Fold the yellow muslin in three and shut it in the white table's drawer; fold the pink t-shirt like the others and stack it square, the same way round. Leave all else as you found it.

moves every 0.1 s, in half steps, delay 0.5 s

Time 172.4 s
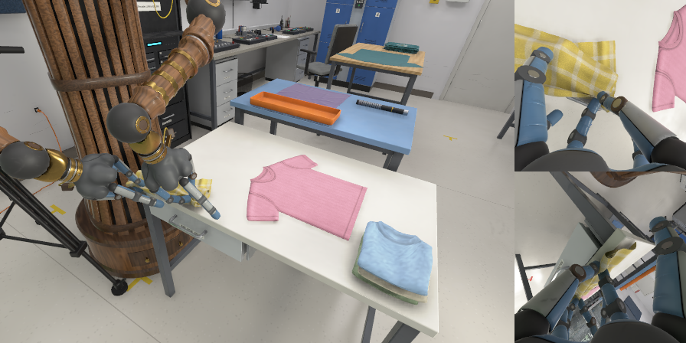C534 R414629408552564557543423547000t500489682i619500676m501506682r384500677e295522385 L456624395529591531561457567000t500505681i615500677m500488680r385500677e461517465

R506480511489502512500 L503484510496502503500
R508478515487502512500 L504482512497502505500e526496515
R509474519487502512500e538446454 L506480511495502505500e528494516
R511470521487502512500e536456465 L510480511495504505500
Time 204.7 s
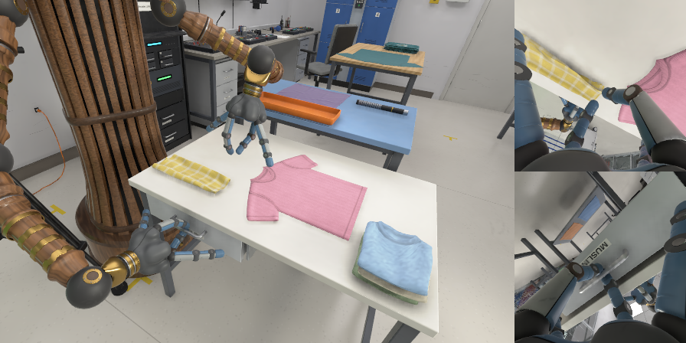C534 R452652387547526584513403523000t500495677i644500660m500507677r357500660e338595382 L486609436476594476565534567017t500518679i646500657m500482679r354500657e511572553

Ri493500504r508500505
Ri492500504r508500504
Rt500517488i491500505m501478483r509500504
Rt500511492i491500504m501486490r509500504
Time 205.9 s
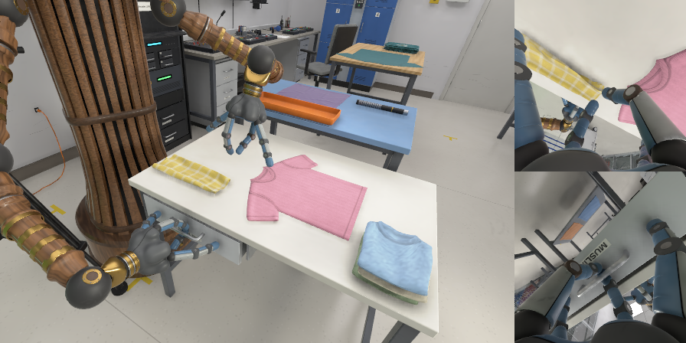C534 R452652386548526584513403523000t500491677i613500678m500507675r388500678e338594381 L486609436476594476565534567017t500518679i646500657m500482679r354500657e511572553

R485496480496500503500t500523483m500467473r508500506
R482496474494500503500t500519486i492500506m501472478r508500506
R482498472494500503500t500521485i492500506m501472478r508500506
R482498470494500503500i492500505r508500505
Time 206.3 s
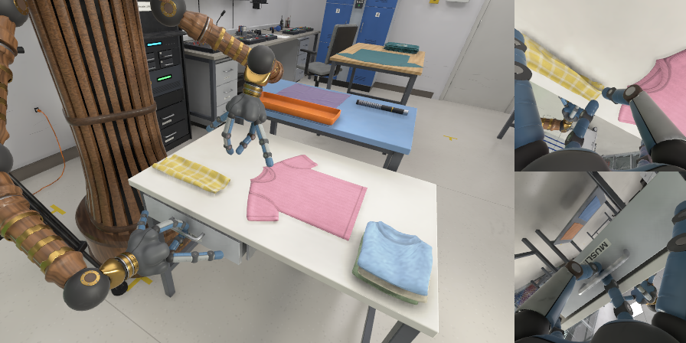C534 R451652385548527584513404523000t500491679i645500658m500510678r355500658e338594381 L486609436476594476565534567017t500518679i646500657m500482679r354500657e511572553

R482496470494500503500i492500505m501471477r508500505
R480496470494500503500t500523484i492500505m501470477r508500505
R480498472494500503500i492500505r508500505e504480483
R482498472494500503500i491500505m501470476r509500505e506478483
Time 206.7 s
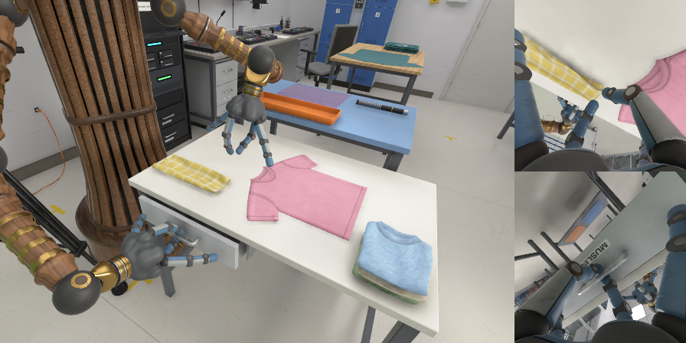C534 R448652380547531583515405527000t500494677i637500664m499505675r363500664e336593379 L486609436476594476565534567017t500518679i646500657m500482679r354500657e511572553

R482496470494500503500i491500504r508500504e506482487
R480498472494500503500r506500503e506488487
R480498472494500503500r504500502
R482496470495500505500
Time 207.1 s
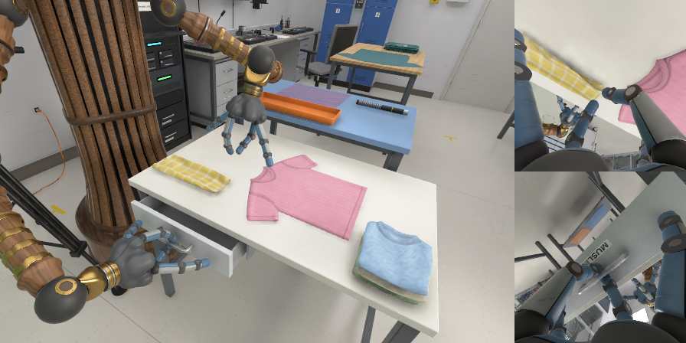C534 R445652374546535581517406531000t500493677i627500671m499505676r372500671e335590377 L486609436476594476565534567017t500518679i646500657m500482679r354500657e511572553

R482496470495500505500i499500501
R482498472492500503500
R482496472492500503500
R482496472494500503500
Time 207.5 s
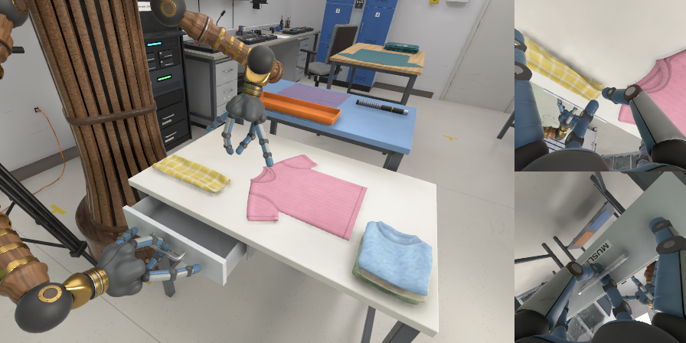C534 R441652367545539580519408534000t500493678i617500676m498505676r382500676e334587374 L486609436476594476565534567017t500518679i646500657m500482679r354500657e511572553

R482498472494500503500
R482498472494498503500
R482496472494498503500
R482496474494500503500
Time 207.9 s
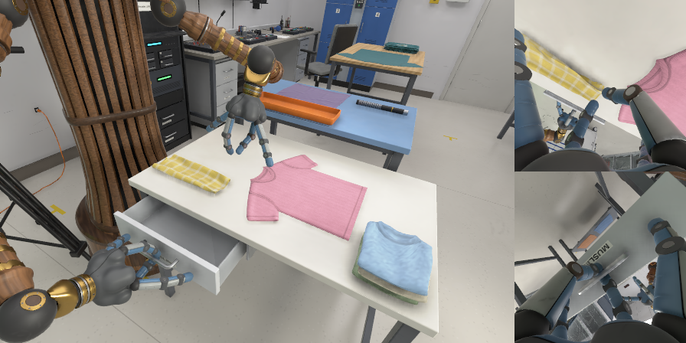C534 R437652361544544578522410539000t500493678i616500677m498505676r384500677e333584372 L486609436476594476565534567017t500518679i646500657m500482679r354500657e511572553

R483496476494500503500
R483496478494500503500e511482488
R487496482496500503500e511482490
R488496485496500503500e511488494
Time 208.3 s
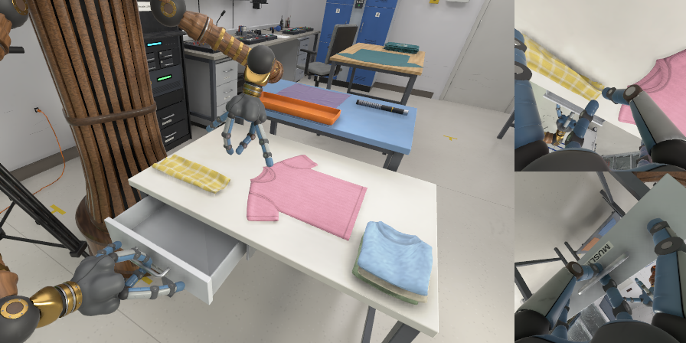C534 R434652354543549576524413542000t500493678i615500677m498505676r384500677e334581370 L486609436476594476565534567017t500518679i646500657m500482679r354500657e511572553

R491498491e512492496
R493498493e512492500
hold
hold
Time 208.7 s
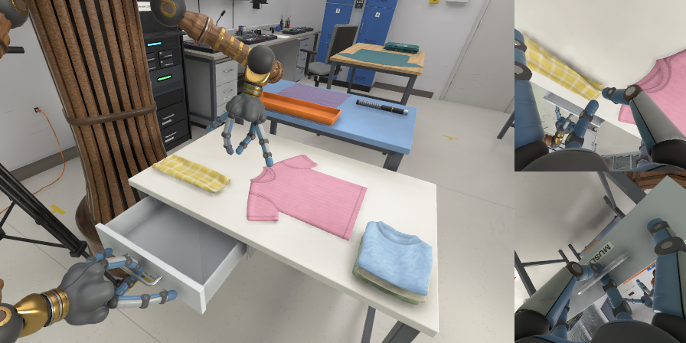C534 R430652348542552574525415546000t500492678i615500677m498505676r384500677e334578368 L486609436476594476565534567017t500518679i646500657m500482679r354500657e511572553

R498496500
hold
hold
R496496499498500500500
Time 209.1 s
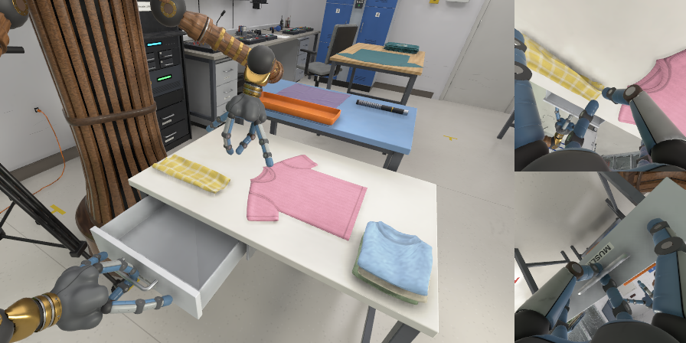C534 R429652346541554573526416547000t500492678i615500677m498505676r384500677e334577367 L486609436476594476565534567017t500518679i646500657m500482679r354500657e511572553

R493496495
R490496489498502502500
R490496485496502503500
R488496484
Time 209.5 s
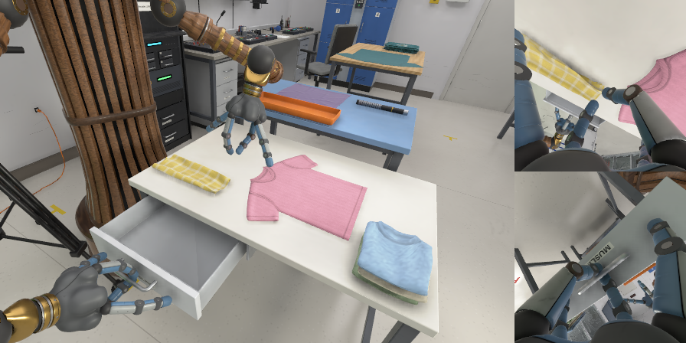C534 R429652345541554573526416547000t500492678i615500677m498505676r384500677e335576367 L486609436476594476565534567017t500518679i646500657m500482679r354500657e511572553

R488496485496502501500
R488496485496502503500
R488496485
R492496489498500500500
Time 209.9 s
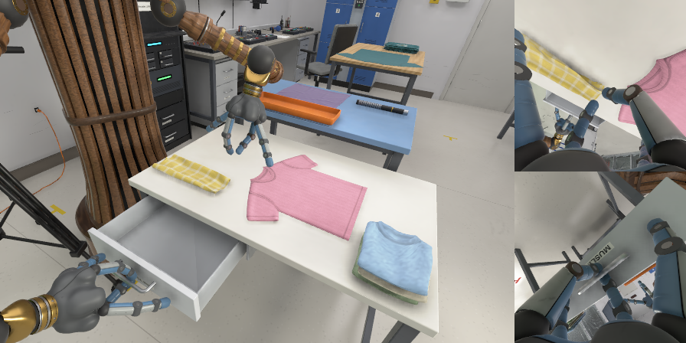C534 R428652344541555573527417548000t500492678i615500677m498505676r384500677e334576367 L486609436476594476565534567017t500518679i646500657m500482679r354500657e511572553

R493496493
R495496497498500500500
hold
hold
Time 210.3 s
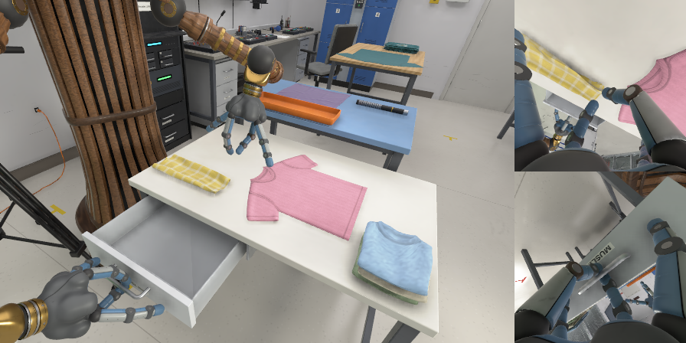C534 R426652340541558571529418550000t500492678i615500677m498505676r384500677e334575366 L486609436476594476565534567017t500518679i646500657m500482679r354500657e511572553

R496496499
R493496493498502502500
R490496489
R488496487498500500500
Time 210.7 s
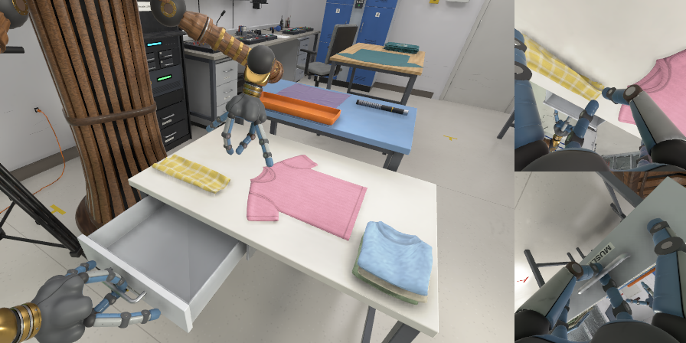C534 R425652338541558570529419551000t500492678i615500677m498505676r384500677e334574365 L486609436476594476565534567017t500518679i646500657m500482679r354500657e511572553

R490496487498500500500
R490496487
R490496489498500500500
R493496493
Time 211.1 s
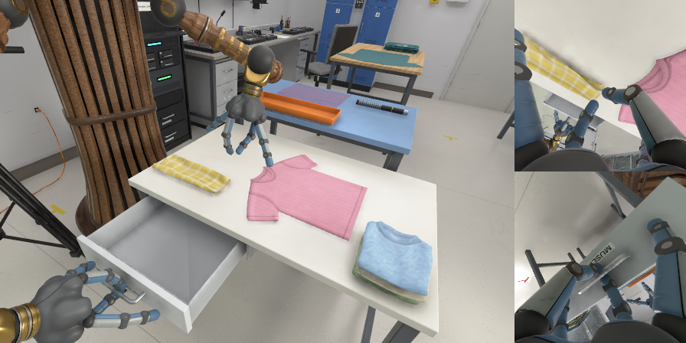C534 R424652337541559569530419551000t500492678i615500677m498505676r384500677e334574365 L486609436476594476565534567017t500518679i646500657m500482679r354500657e511572553

R495496497498500502500
hold
hold
hold
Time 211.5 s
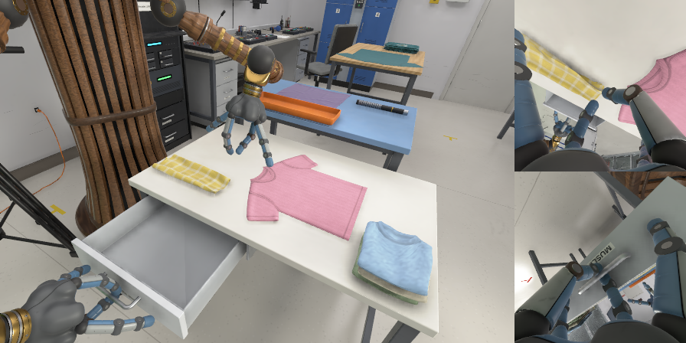C534 R422652334541560569531420551000t500492678i615500677m498505676r384500677e336572365 L486609436476594476565534567017t500518679i646500657m500482679r354500657e511572553

R496496499
R493496495498502500500
R491496491
R490496489498500500500
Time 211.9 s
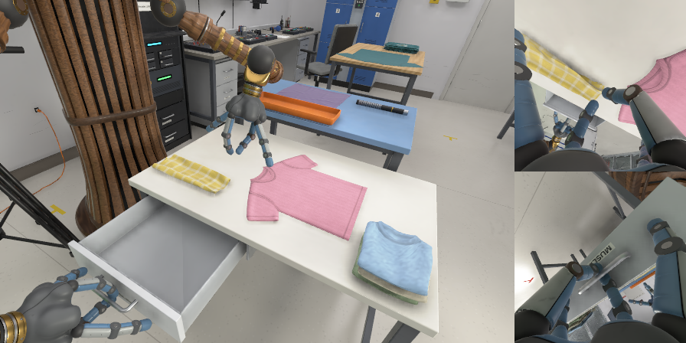C534 R422652333540561568531421552000t500492678i615500677m498505676r384500677e337572365 L486609436476594476565534567017t500518679i646500657m500482679r354500657e511572553

R490496489498500500500
R490496489
R490496489498500502500
R491496493
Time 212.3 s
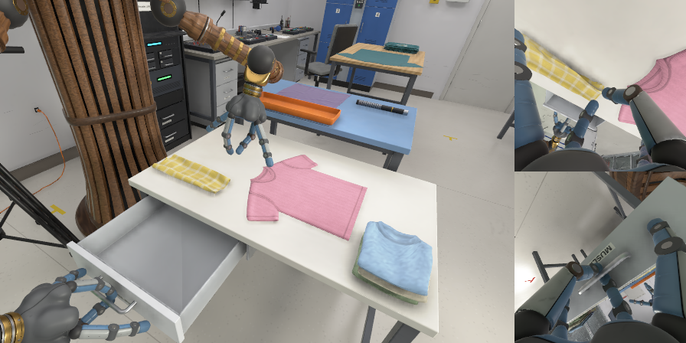C534 R421652332541561568532421553000t500492678i615500677m498505676r384500677e336572364 L486609436476594476565534567017t500518679i646500657m500482679r354500657e511572553

R496496499498500500500
hold
R496496503
hold
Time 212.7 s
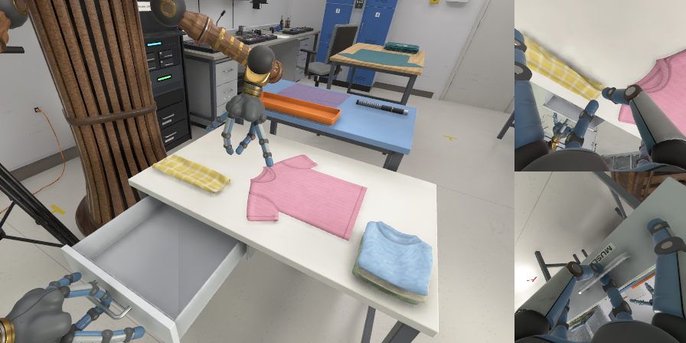C534 R419652329541562567532422553000t500492678i615500677m498505676r384500677e338570364 L486609436476594476565534567017t500518679i646500657m500482679r354500657e511572553

Lt500502500m500498500
L496500501500504498500t500508500m500492500
L494500499500508498500t500513500m500487500
L494498497499512496500t500516500m500484500
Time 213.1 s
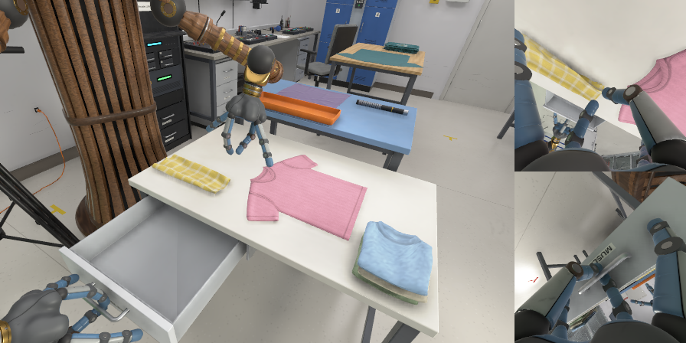C534 R419652328540563566533422554000t500492678i615500677m498505676r384500677e339570364 L485609436476594476565534567017t500518679i646500657m500482679r354500657e511572553

L491498495499516494500
L487498494501520492500
L487498492501524490500
L485500490501526490500
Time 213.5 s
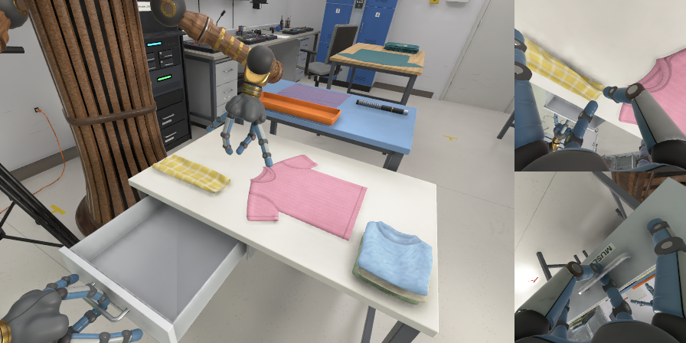C534 R419652328540563566533422554000t500492678i615500677m498505676r384500677e339570364 L485609436476594476567534566026t500523679i646500657m500478679r354500657e511572553

L485500490501528490500
L484500488501528490500
L484500488501528490500
L483502490501528490500
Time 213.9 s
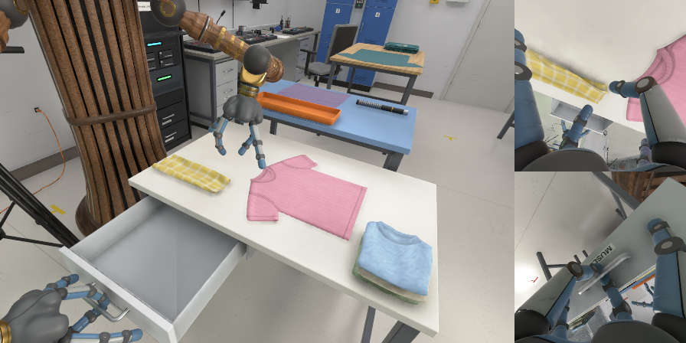C534 R419652328540563566533422554000t500492678i615500677m498505676r384500677e339570364 L483609435478595480577530556053t500537679i646500657m500464679r354500657e513570550

L483502490499528490500e510478468
L482502488499528490500
L482502488500528488500
L483504490500528488500
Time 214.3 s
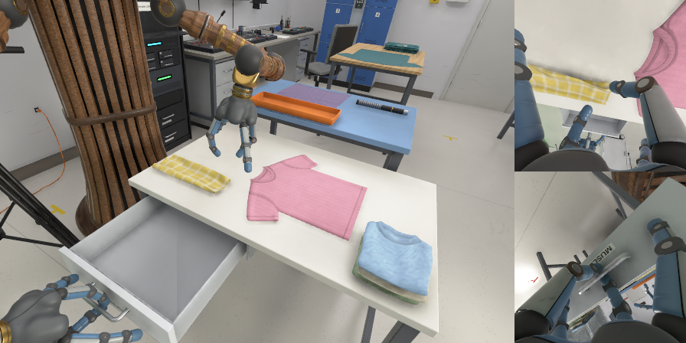C534 R419652328540563566533422554000t500492678i615500677m498505676r384500677e339570364 L480610432482597485590523538054t500537679i646500657m500464679r354500657e516566543

L483504490501528490500
L482504488501528490500
L482504488501528490500
L483506490501528490500
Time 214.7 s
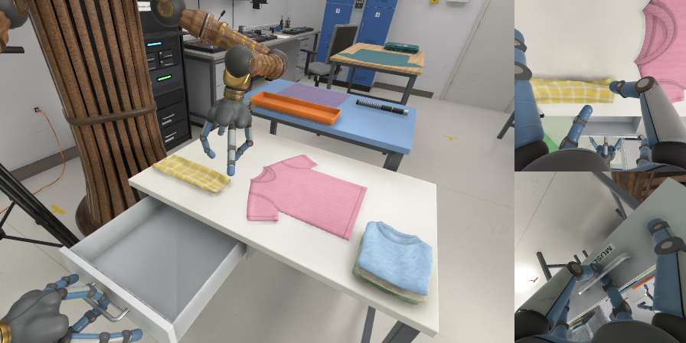C534 R419652328540563566533422554000t500492678i615500677m498505676r384500677e339570364 L477611430486598488597515517054t500537679i646500657m500464679r354500657e518561536

L482508488501528492500
L484514488503528494500
L484522488503528495500
L482530488503528495500
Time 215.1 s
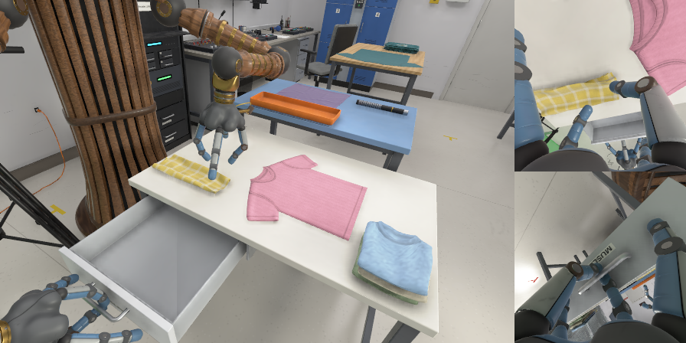C534 R419652328540563566533422554000t500492678i615500677m498505676r384500677e339570364 L473612427493599492600507495054t500537679i646500657m500464679r354500657e519557529

L485534490505526495500
L486530490503522495500
L489526491501518496500
L491518495502512498500e497494480
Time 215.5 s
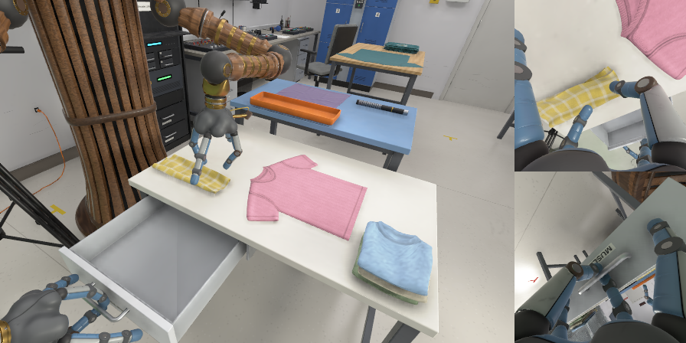C534 R419652328540563566533422554000t500492678i615500677m498505676r384500677e339570364 L470615424497600495596502473054t500537679i646500657m500464679r354500657e519555521

L494510499502508500500e498494486
hold
hold
hold
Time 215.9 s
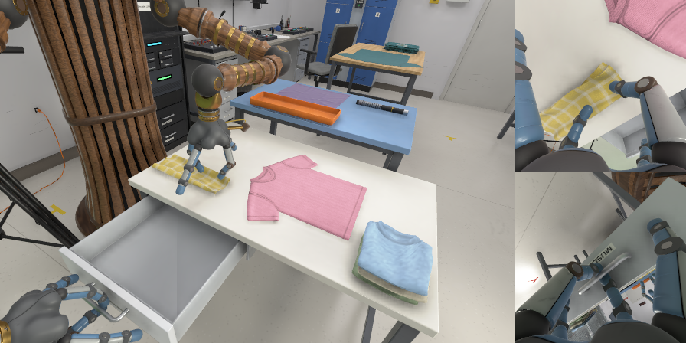C534 R419652328540563566533422554000t500492678i615500677m498505676r384500677e338570364 L467622421499600499589500455054t500537679i646500657m500464679r354500657e518555514

L500502502
L501508504
L501512506
L503514506
L503512506
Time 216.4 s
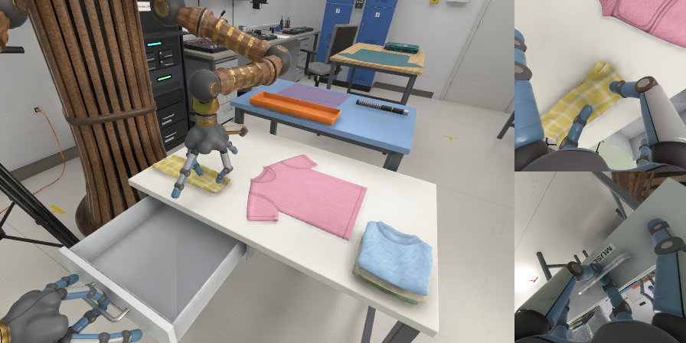C534 R419652328540563566533422554000t500492678i615500677m498505676r384500677e339570364 L466624421500600500587500451054t500537679i646500657m500464679r354500657e518554512

L503510504
L500508502
L500506502
hold
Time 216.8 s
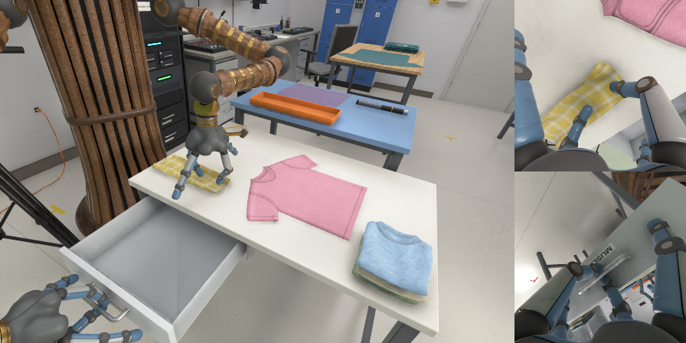C534 R419652328540563566533422554000t500492678i615500677m498505676r384500677e339570364 L466626421500600500587500451054t500537679i646500657m500464679r354500657e517555512

Lm500499500
L498506502
hold
hold
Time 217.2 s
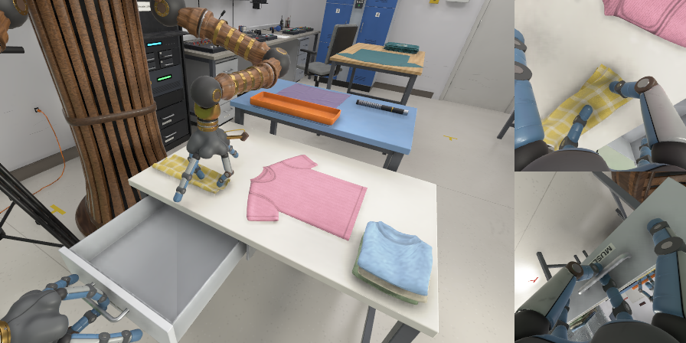C534 R419652328540563566533422554000t500492678i615500677m498505676r384500677e339570364 L467629422500600500587500451053t500536679i646500657m500464679r354500657e517556513

Lt500498501m500501501
Lt500496501m500503501
Lt500496500
Lt500495500m500504500
Lt500495500m500504500
Lm500504500
Lt500496501m500504501
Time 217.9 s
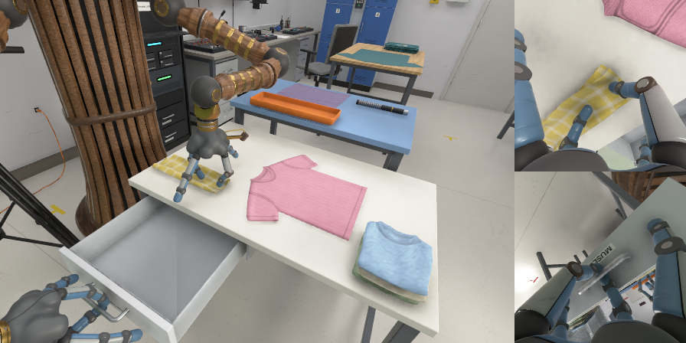C534 R419652328540563566533422554000t500492678i615500677m498505675r384500677e339570364 L467629421500600499587499451051t500535679i646500657m500464678r354500657e517556513

Lt500497501m500503501
Lt500496501m500504501
Lt500496500m500504500
Lt500496500m500504500
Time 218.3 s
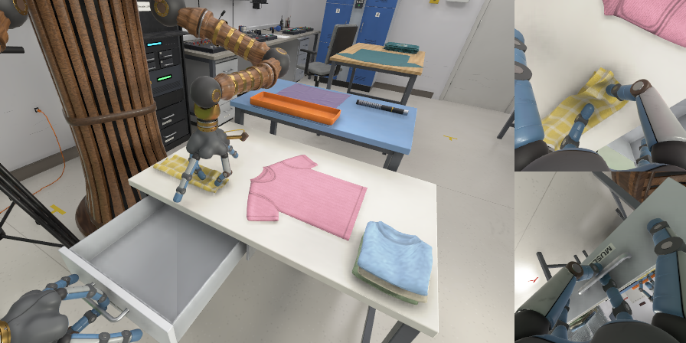C534 R419652328540563566533422554000t500492678i615500677m498505676r384500677e339570364 L467629421500600500587500451038t500527678i646500657m500470678r354500657e517556513

Lt500496500m500504500
L501504504t500497501m500504501
Lt500497501m500503501
Lt500497501m500504501
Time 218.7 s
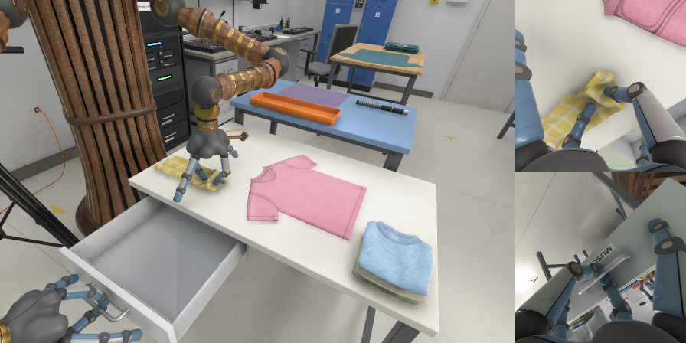C534 R419652328540563566533422554000t500492678i615500677m498505675r384500677e339570364 L467629421500600500587500451027t500521679i646500657m500475679r354500657e517556513

Lt500496501m500504501
Lt500496500m500504500
Lt500496500m500505500
Lt500496500m500505500
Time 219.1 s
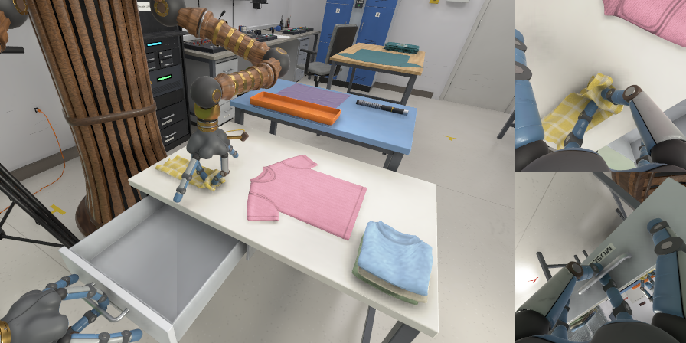C534 R419652328540563566533422554000t500492678i615500677m498505675r384500677e339570364 L467629422500600500587500451015t500515678i646500657m500480678r354500657e517556513

Lt500496500m500499500
Lt500491495i497500503m500513492r503500503
Lt500482488i493500506m500527482r507500506
Lt500476482i492500506m501538472r507500506
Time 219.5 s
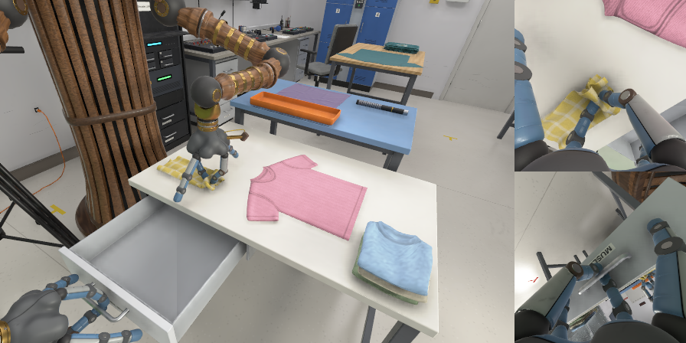C534 R419652328540563566533422554000t500492678i615500677m498505675r384500677e339570364 L467629422500600500587500451005t500510678i646500657m500486679r354500657e517556513

Li492500506r508500506
L498504502i492500506r508500506
Li492500505r508500506
Li492500505r508500505
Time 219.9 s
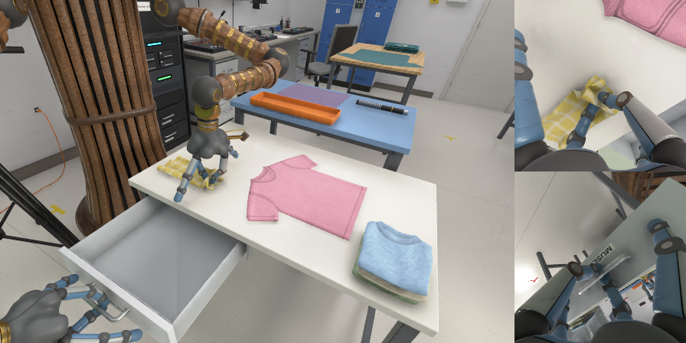C534 R419652328540563567533422554000t500492678i615500677m498505675r384500677e339570364 L467629422500600500587500451000t500507678i645500659m499487678r355500658e517556513

Li492500505r508500505
Li492500505r508500505
Li491500505r508500505
Li491500504
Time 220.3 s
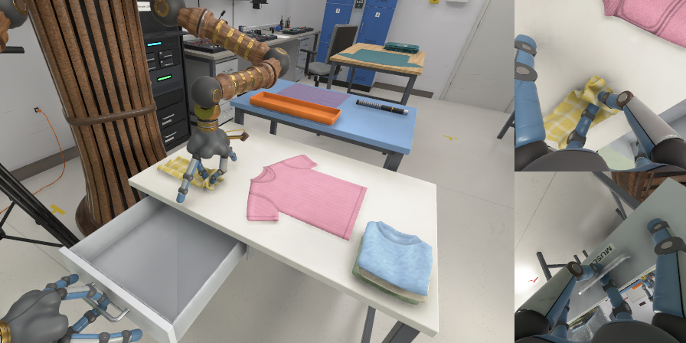C534 R419652328540563566533422554000t500492678i615500677m498505675r384500677e339570364 L467629422500600500587500451000t500507678i634500667m500488678r365500667e517556513

Li493500503
hold
hold
hold
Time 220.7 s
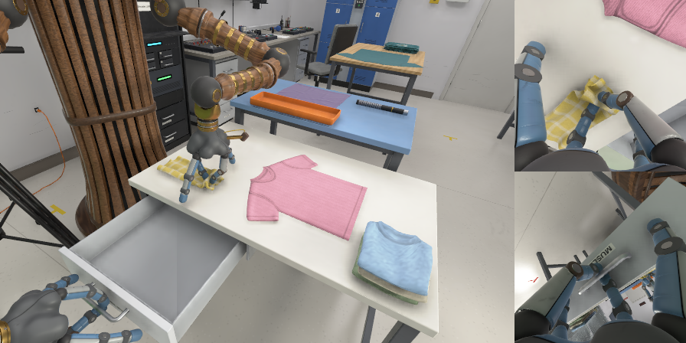C534 R419652328540563566533422554000t500492678i615500677m498505675r384500677e339570364 L467629422500600500587500451000t500507678i624500673m500488678r375500673e517556513

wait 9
L498502502
L498498502
L498492502
L498486502
L497480505
L497474505
L495470505
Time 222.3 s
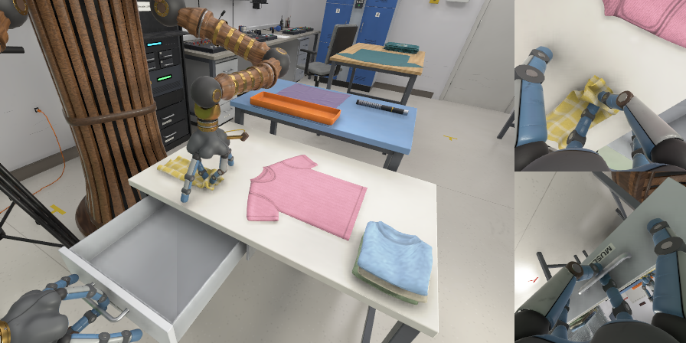C534 R419652328540563566533422554000t500492678i615500677m498505675r384500677e339570364 L467629422500600500587500451000t500507678i616500677m499488678r379500676e517556513

L493468505
L493468505
L493466505
L489464508
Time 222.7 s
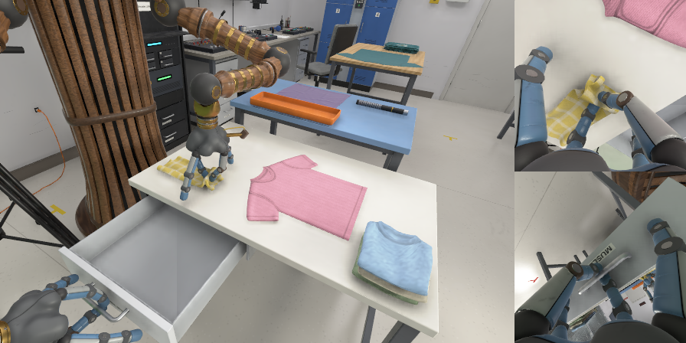C534 R419652328540563566533422554000t500492678i615500677m498505675r384500677e339570364 L466626422500600500587500451000t500507678i616500677m499488678r379500676e518555513

L487464508
L487466510
L485466510
L483466510
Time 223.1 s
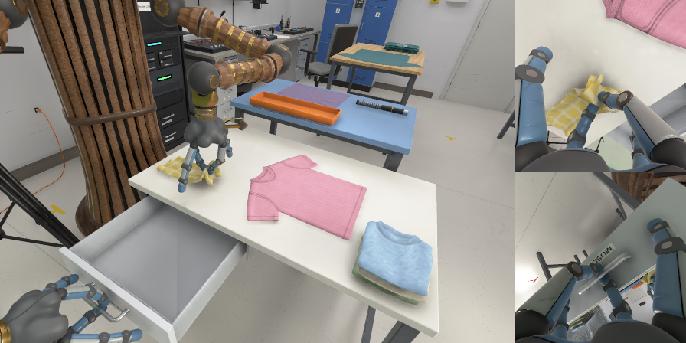C534 R419652328540563567533422554000t500492678i615500677m498505675r384500677e339570364 L465620423500600500587500451000t500507678i616500677m499488678r379500676e518552513

L482466513e503480490
L482466513
L481468511
L480468513
